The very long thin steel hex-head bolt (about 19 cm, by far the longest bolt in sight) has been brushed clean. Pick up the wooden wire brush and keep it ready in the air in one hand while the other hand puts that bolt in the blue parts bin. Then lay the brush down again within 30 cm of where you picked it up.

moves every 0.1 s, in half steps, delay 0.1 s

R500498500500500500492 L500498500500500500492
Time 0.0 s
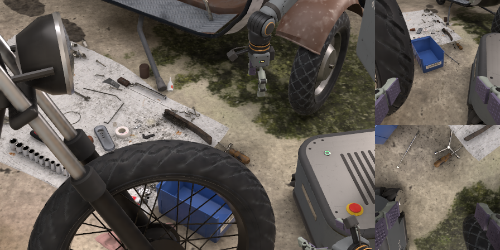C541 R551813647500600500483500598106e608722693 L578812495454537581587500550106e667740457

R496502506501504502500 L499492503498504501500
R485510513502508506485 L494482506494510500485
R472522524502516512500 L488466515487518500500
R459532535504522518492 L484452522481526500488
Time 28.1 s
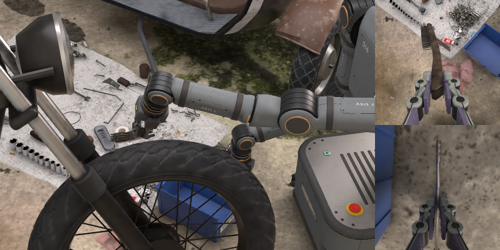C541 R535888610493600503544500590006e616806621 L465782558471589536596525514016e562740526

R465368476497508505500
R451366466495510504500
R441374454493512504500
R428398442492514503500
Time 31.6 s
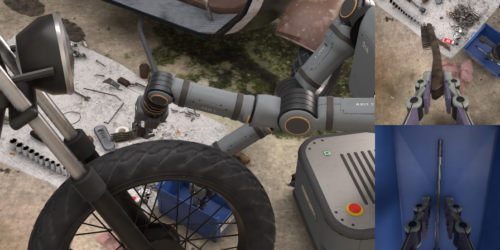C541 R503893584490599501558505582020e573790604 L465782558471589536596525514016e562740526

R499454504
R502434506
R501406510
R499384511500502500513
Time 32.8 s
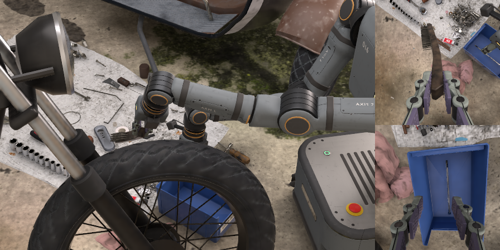C541 R493846588487599490568516571045e579796610 L465782558471589536596525514016e562740526

R435362507479526501500
R432362505477526501500
R434364503477528499500
R433366501477528499500
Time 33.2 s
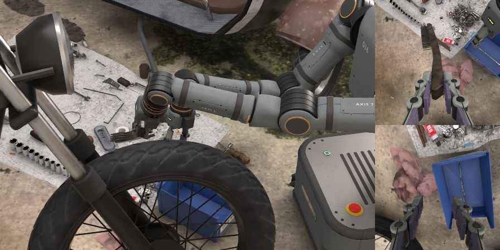C541 R483825589484597481577524558045e568788614 L465782558471589536596525514016e562740526

R432366499479530499500
R430366493479530499500
R426370486477532501500
R426380474477532499500
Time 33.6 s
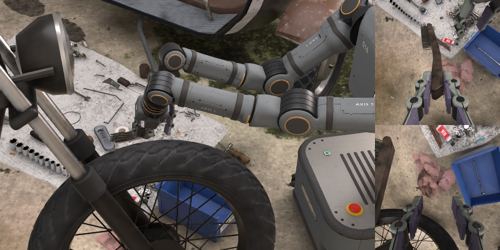C541 R472804589481594472586530542045e557777616 L465782558471589535596525514016e562740526

R431408455479530501500
R440442438483526499500
R458484430
R476514432494510502500
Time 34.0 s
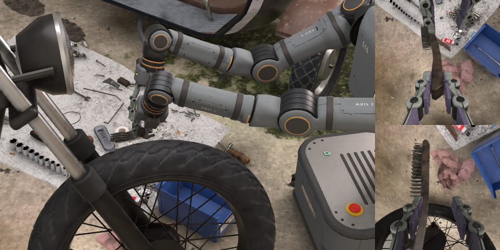C541 R461791583477591466591532525045e550764612 L465782558471589535596525514016e562740526

R490530444
R498532456
R501524472499500503500
R501512485
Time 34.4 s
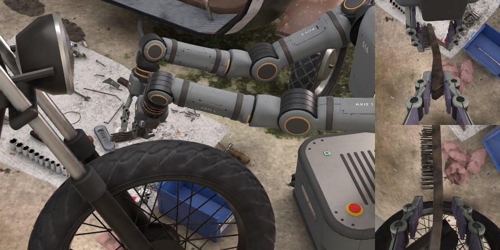C541 R459795574476590465592533521045e550764608 L465782558471589535596525514016e562740526

hold
R501498497500500500460
R502498499500500500460
R502498499500500500460
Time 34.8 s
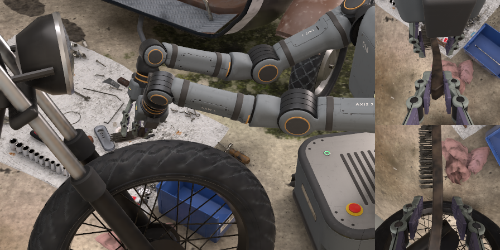C541 R459796573475590465592533521043e550764608 L465782558471589536596525514016e562740526

R502498499500500500461
hold
hold
hold
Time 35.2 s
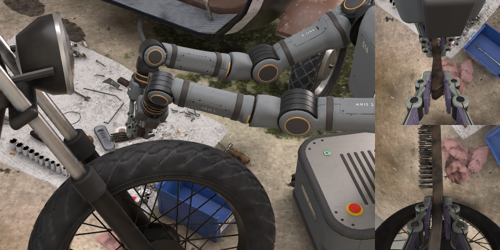C541 R459796573476590465592533521015e550764608 L465782558471589536596525514016e562740526

hold
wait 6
L504498499500500500529
hold
R502496499
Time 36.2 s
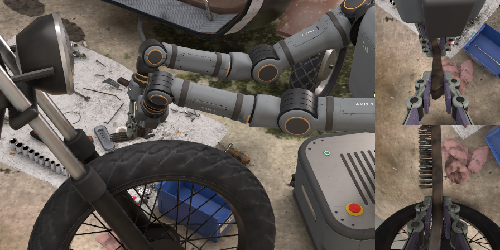C541 R459796573476590464592533521014e550764608 L465782558471589535596525514016e562740526

hold
hold
hold
L509486495
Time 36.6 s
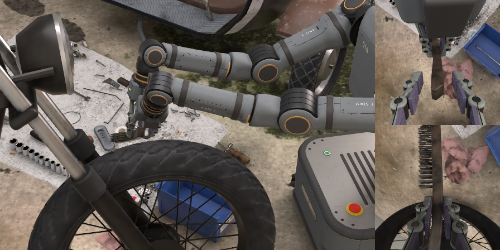C541 R459796573476590465592533521014e550764608 L465782558471589535596525514045e562740526

L516464486
R505502509503500501500 L522444478
R510514524505498503500 L525434475
R516530547510496505500 L525436475
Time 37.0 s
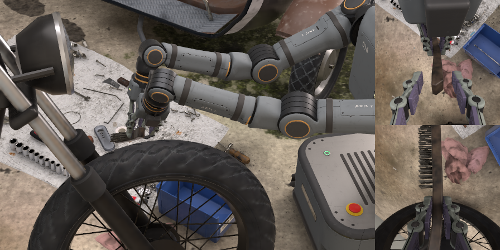C541 R459796573476590465592533521014e550764608 L466779557471589535596526515045e562744526

R523548570515492506500 L522442478
R529562589519490506500 L519454481
R534572603521490508500
R537578612524490509500
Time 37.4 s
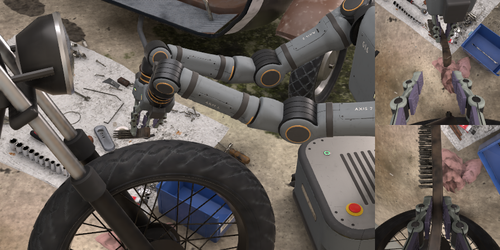C541 R462804584474592471590534528014e555774614 L470769553471589535596526515045e563746525

R540580615524490509500
R543580617525490506500
R544578616525490506500
R545578618527490506500
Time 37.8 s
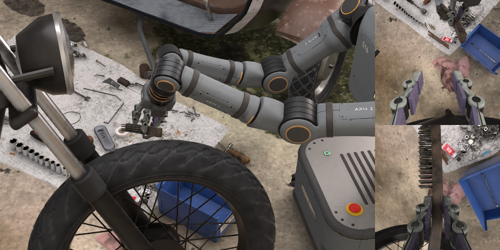C541 R467815599471593479587535536014e562783620 L470768553471589535596525514045e562746525

R547578617527490506500
R547578617529488505500
R549576617529488505500
R549576617528488503500
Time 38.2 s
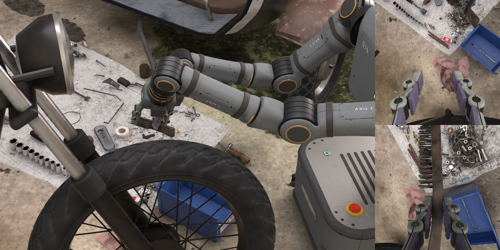C541 R475828618469595491583532545014e571791630 L470768553471589535596525514045e562746525

R551576616528490503500
R551576616528490501500
R550576614528490501500
R550576614528490501500
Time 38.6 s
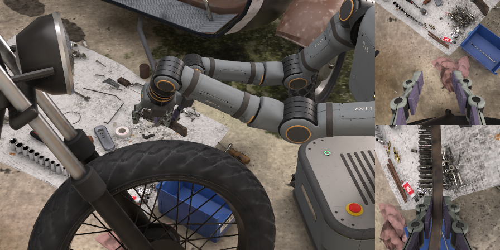C541 R483842638468594505580524556014e584795643 L470768553471589535596525514045e562746525

R550576614528490501500
R551576616528490501500
R551578616525490500500
R550578614525490500500
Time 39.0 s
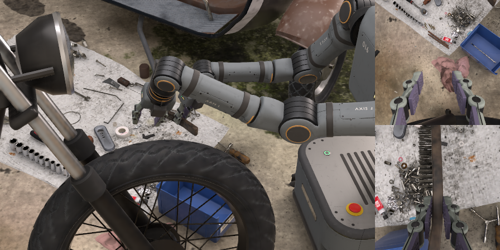C541 R491854656467593516576516563014e592796651 L470768553471589535596525514045e562746525

R550582612525490498500
R546586609525490498500
R543590604523490499500
R533596594521492499500
